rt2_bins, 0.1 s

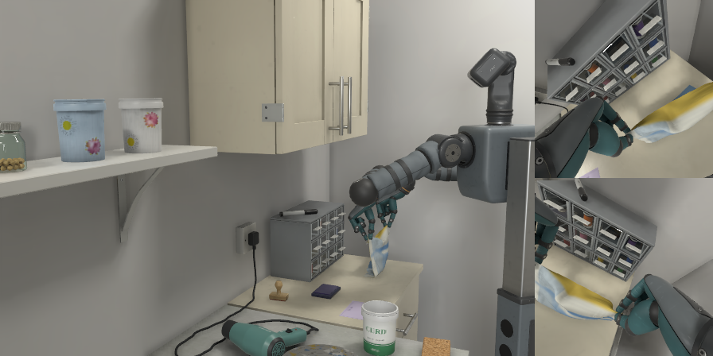R 449 148 147, -20 10 -97, 72 69 -7, 0, tips 15 34 124, 19 47 124, 6 45 62, -10 43 56, -22 42 51. L 322 294 144, -21 -19 -96, -66 -70 28, 0, tips 16 -35 124, 17 -50 125, 6 -45 63, -10 -43 56, -22 -42 51. Camera -1285 1165 621, 94 -30 -15, -31 -95 -1

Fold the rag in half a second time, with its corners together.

0 136 128 141 128 128 128 255 128 128 128 128 128 128 128 128 128 128 128 128 128 128 128 136 129 142 124 127 127 255 128 128 128 128 128 128 128 128 128 128 128 128 128 128 128
